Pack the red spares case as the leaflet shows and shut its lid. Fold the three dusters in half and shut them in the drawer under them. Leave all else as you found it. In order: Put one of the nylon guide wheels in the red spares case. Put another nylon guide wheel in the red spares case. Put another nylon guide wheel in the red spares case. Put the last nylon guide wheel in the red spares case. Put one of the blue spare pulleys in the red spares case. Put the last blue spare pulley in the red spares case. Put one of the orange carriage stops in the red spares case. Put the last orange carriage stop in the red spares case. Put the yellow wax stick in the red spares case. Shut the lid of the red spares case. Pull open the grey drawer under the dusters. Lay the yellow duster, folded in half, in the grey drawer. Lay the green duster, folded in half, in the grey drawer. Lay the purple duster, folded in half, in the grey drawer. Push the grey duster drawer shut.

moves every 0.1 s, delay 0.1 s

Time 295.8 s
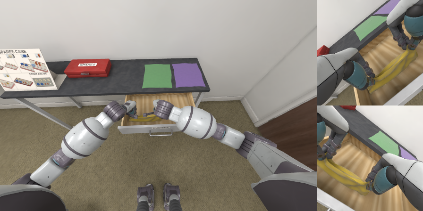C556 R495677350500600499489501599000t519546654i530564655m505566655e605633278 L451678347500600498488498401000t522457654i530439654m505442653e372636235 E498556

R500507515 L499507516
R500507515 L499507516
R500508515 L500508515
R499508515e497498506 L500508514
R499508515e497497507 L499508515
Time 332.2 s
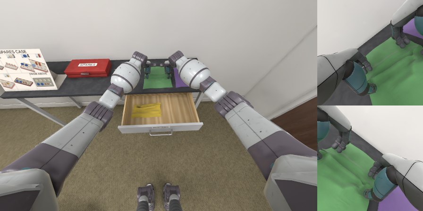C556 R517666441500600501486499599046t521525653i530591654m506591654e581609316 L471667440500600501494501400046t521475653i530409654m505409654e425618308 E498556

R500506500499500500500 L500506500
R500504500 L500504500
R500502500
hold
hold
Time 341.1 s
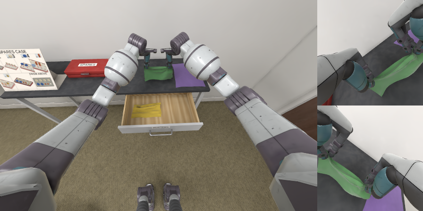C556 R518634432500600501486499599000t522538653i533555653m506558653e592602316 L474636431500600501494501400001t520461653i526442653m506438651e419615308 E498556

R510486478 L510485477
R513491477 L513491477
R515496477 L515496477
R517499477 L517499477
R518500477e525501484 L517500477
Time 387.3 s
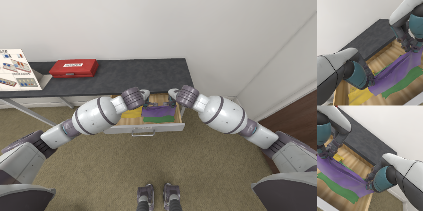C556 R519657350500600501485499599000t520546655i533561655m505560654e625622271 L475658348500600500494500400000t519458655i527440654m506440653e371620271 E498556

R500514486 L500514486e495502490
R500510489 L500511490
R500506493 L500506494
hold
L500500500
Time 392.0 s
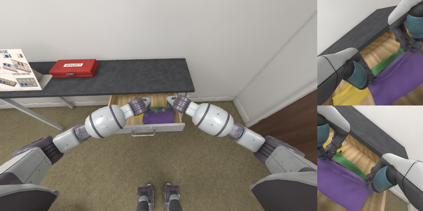C556 R519683362500600501485499599000t520546655i533561655m505560654e619627270 L475685360500600500494500400000t519458655i527440654m506440653e377626269 E498556

R499513512e494503503 L500511513
R500512512 L499511513
R500513511 L499513512
R500514511 L500514512
R499514512 L500513512
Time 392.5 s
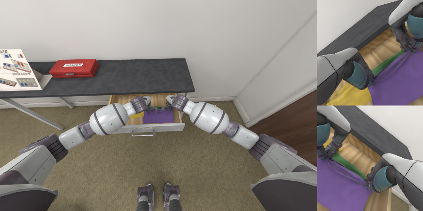C556 R519690369500600500485500599000t520546655i533561655m505560654e616629272 L475691366500600500494500400000t519459655i527440654m506440653e380627272 E498556

R499512510 L499512510
R500510508 L500510508
R500507506 L500507506
R500505504 L500505505
R500503503
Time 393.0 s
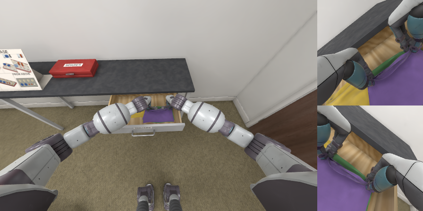C556 R519695373500600500485500599000t520546655i533561655m505560654e613630274 L475696371500600500494500400000t519459655i527440654m506440653e383628273 E498556

hold
hold
hold
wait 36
R500500501 L500500502
R500500503 L500500503e500497505
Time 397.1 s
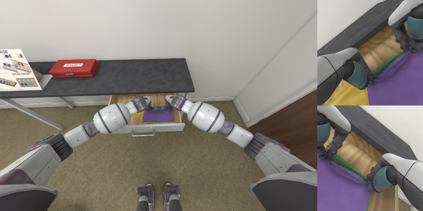C556 R519695373500600501485499599000t520546655i533561655m505560654e613630274 L475697371501600500494500400000t519459655i527440654m506441653e383628273 E498556

R500500505 L500500505
R500500506 L499500506
R499500506 L500500506
R500500506 L500500506
R500500506 L500500506
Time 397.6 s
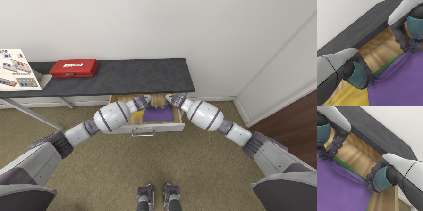C556 R518695376500600501485499599000t520546655i533561655m505560654e611630275 L475696374501600500494500400000t519458655i527440654m506440653e384627275 E498556

R500500505 L499500506
R500500503 L500500505
R500500502 L500500504
R500500502
hold
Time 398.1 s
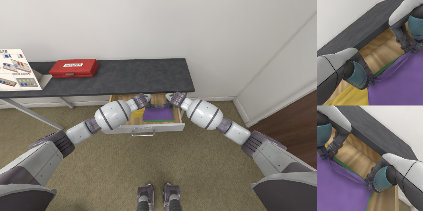C556 R518695378500600501485499599000t520546655i533561655m505560654e610630276 L474697376501600500494500400000t519459655i527440654m506440653e384627276 E498556

hold
hold
hold
hold
hold
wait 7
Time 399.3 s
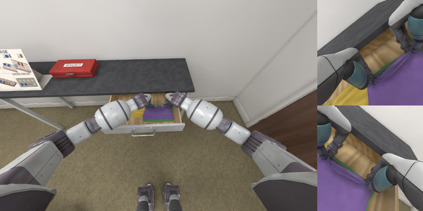C556 R518695378500600501485499599000t520546655i533561655m505560654e610630276 L474697376501600500494500400000t519458655i527440654m506440653e384627276 E498556

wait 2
Rt504530488i496485493m501493496 Lt505470489
R500501500t503519493i496493497m501501498 L500501500t504480493i502506497m500498499
R500501499t501500497i498508500m500514500 Lt503497497i502487502m499486501
R500501499t501488499i497519500m500520501 L500501499t502507499i502479502m500479502
R500501499t502485499i498520500m500519500 L500501499t501512500i502480500m500480501
Ri499516499m500510500 L500501499t500511501m500489501
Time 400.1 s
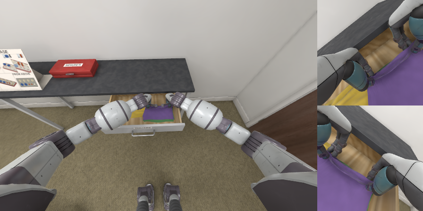C556 R518696378500600501485499599020t521538653i530578655m506579654e610630276 L474697376501600500494501400020t521462653i529422655m506421654e384627276 E498556

R500500498t500495500i500505500 L500500499t500504500i501496499
L500500498
R500500499 Lm500501500
R500500499i500499500 L500500499
hold
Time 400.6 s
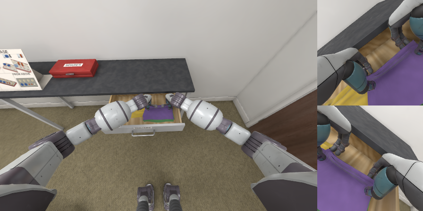C556 R518696377500600501485499599029t521533653i530583655m506583654e611630276 L474697375501600501494501400028t521466653i530418654m506418655e384628275 E498556

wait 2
R500500502t500496500i500504500m500504500e501497503 L500500502t500504500i500496500m500496500
R500499504t500493500i500507500m500507500 L500499504t500507500i500493500m500492500
R500498505t500491500i500509500m500509500 L500498505t500509500i500491500m500491500
R500498505 L500498505
R500497506 L500497505m500497500
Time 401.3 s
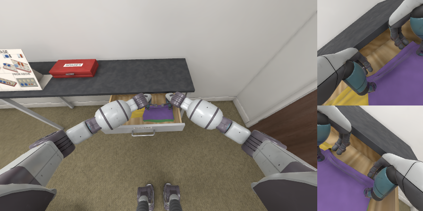C556 R518695379500600501485499599045t521526653i530590655m506591654e610629277 L474697377501600500494500400044t521474653i530410654m506410655e385627276 E498556

R500496505 L500496505
R499495503 L500494504
R499491502 L500491503
R500484502 L498485501
R502476502 L496476501m500498500
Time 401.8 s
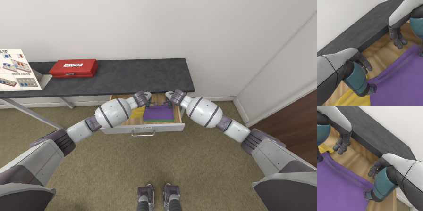C556 R518692380500600500485500599047t521524653i530592655m506591654e611629279 L474694378501600500494500400046t521476653i530408654m506410655e384626277 E498556

R502469502 L494468501m500496500e489487506
R503465502m500506501 L492465501501500501500m500492500e486484506
R504468500m500507501 L489469500m499491500
R505473499m500507501e510489505 L488473499m499492500
R505482498m500501500e509491503 L490482497m499500500
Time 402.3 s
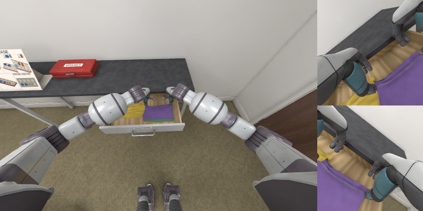C556 R520677380500600501486499599049t521524653i530592655m506593655e615624281 L471678378500600501494501400048t521476653i530408654m506406654e378620279 E498556

R505486498m500499500 L494486497m500502500
R503492498m500498500 L497492498
Lm501502500
hold
hold
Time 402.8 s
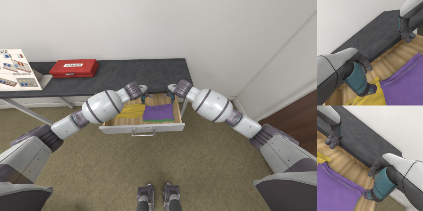C556 R521672379500600501485499599049t521524653i530592655m506593655e617622281 L468673377500600501494501400048t521476653i530408654m506407654e376618279 E498556

hold
hold
L500499500
hold
hold
hold
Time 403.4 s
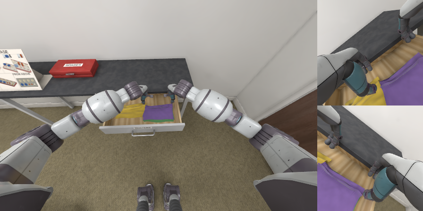C556 R521672379500600501485499599049t521524653i530592655m506593655e617622281 L468673377500600500494500400047t521476653i530408654m506408654e376618279 E498556

R501497499 L501502499t500497500i500503500m500503500
R503493497 L501504497t500494500i500507500m500506500
R505490495 L502507494t500491500i500509500m500509500
R506487494 L503509493t500489500i500511500m500511500
R507483493 L504512491t500490500i500511500m500511500
R509481492 L505513490t500490500i500507500m500506500
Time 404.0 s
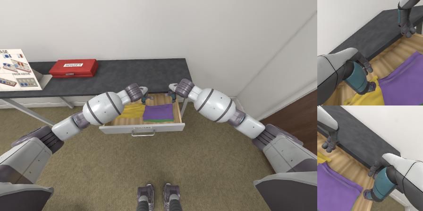C556 R524667377500600501485499599049t521524653i530592655m506593655e621620280 L469677375500600500494500400026t521465653i530419655m506419654e376620277 E498556

R510482490 L505514489t500498500i500505500m500504500
R511483488 L505514490t500497500i500503500m500503500
R512485487 L504515490t500499500m500501500
R513486486e517488493 L504515491t501491498i499506498m500503499
R513487485 L503516493500501500500t500499500i500501500m500501500
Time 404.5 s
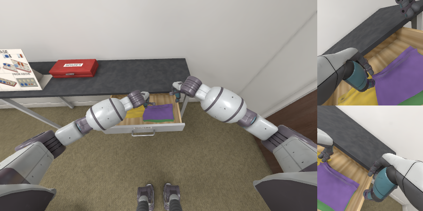C556 R529658371500600501485499599049t521524653i530592655m506593655e628615276 L472685369500600500494500400012t522459653i530427655m506425654e378624273 E498556

R513487486 L502517494t500496499i500503499m500501500e501503497
R514487486 L502518495t501491497i500506498m500503499
R513487486 L501517496t500501500i500499500m499500500
R512489487 L502516497t499504502i500496502
R510491489 L502512499
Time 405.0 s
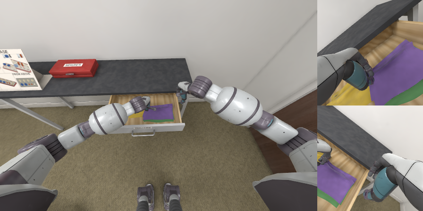C556 R537651363500600501485499599049t521524653i530592655m506593655e637609271 L473694366500600500493500400003t522452651i530431653m506428654e379627271 E498556

R507493492 L501510501i500498501
R505495495 L500507501t500501500
R503497497 L500504501
R501499499
L500500500
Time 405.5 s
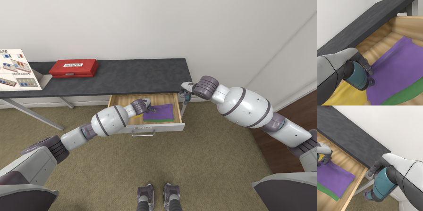C556 R540648359500600501485499599049t521524653i530592655m506593655e640607268 L473698366500600500493500400010t521457653i530427655m505427654e380628270 E498556

hold
hold
L500500502
L500500505
L500500507
L499500508
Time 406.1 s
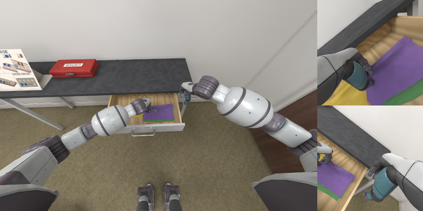C556 R540648359500600501485499599049t521524653i530592655m506593655e640607269 L473698368500600500493500400010t521458653i530427655m505427654e381628271 E498556

L499500509
L500499509
L500500509
L500500508e502497507
L500500507
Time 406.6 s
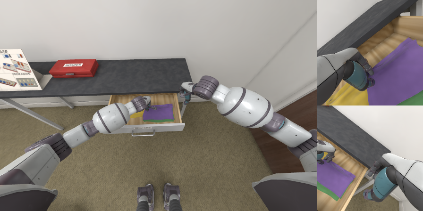C556 R540648359500600501485499599049t521524653i530592655m506593655e640607269 L473698372500600500493500400010t521458653i530427655m505427654e382627274 E498556

L500499507
L500500505
L500500504
hold
L500500501
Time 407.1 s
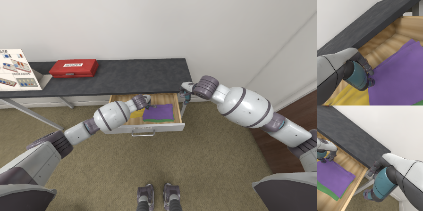C556 R540648359500600501485499599049t521524653i530592655m506593655e640607269 L473698375500600500493500400010t521458653i530427655m505427654e383627275 E498556

hold
hold
L499497500
L499493500
L499488500
L498486499
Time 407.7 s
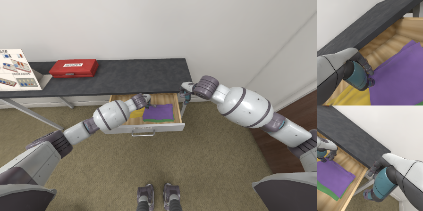C556 R540648359500600501485499599049t521524653i530592655m506593655e640607269 L473695375500600500493500400010t521458653i530427655m505427654e382626275 E498556

L493487498
L487490496
L482494494
L479496493e482490492
L478497493
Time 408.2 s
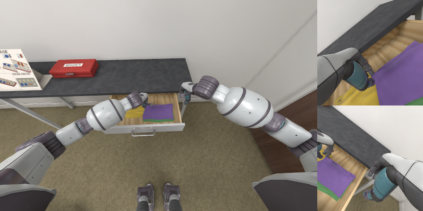C556 R540648359500600501485499599049t521524653i530592655m506593655e640607269 L466690373500600501493501400010t521458653i530427655m505427654e375623273 E498556

L478496493
L479498492
L479498493
L479501493
L480505494
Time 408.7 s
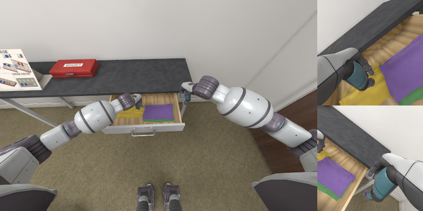C556 R540648360500600501485499599049t521524653i530592655m506593655e640607269 L454689369500600501493501400010t521458653i530427655m505427654e366618266 E498556

L481509494
L481511494e488493491
L482512494
L484512496
L490513497
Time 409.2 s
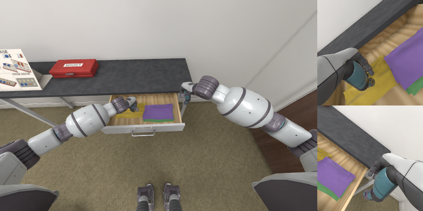C556 R540648359500600501485499599049t521524653i530592655m506593655e640607269 L444694366500600500493500400010t521458653i530427655m505427654e361616261 E498556

L496514499
L500513500
L500509501
L500504501
L500501500
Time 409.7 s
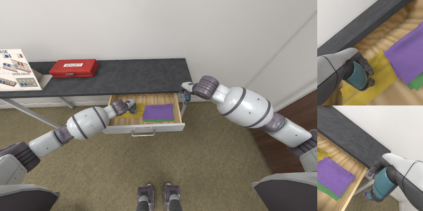C556 R540648359500600501485499599049t521524653i530592655m506593655e640607269 L443700366500600500493500400010t521458653i530427655m505427654e362617260 E498556

hold
hold
L500500502
L500500505
L500500508
L499500510
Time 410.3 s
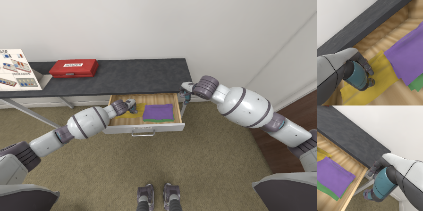C556 R540648359500600501485499599049t521524653i530592655m506593655e640607269 L443700367500600500493500400010t521458653i530427655m505427654e363618261 E498556

L499500512
L500500512
L500500513
L500500513
L500500512
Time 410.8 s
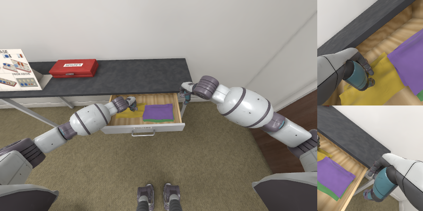C556 R540648359500600501485499599049t521524653i530592655m506593655e640607269 L443700374500600500493500400010t521458653i530427655m505427654e365618265 E498556

L499500511e503497509
L499500510
L499499509
L500501505
L501500504500500500500
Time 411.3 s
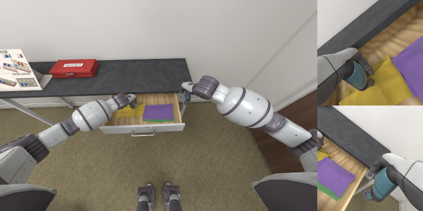C556 R540648359500600501485499599049t521524653i530592655m506593655e640607269 L442700379500600500493500400010t521458653i530427655m505427654e367617268 E498556

L500500502
hold
hold
hold
L500495500t500502500i500498500m501498501
L500489499t500505500i500494500m501495501
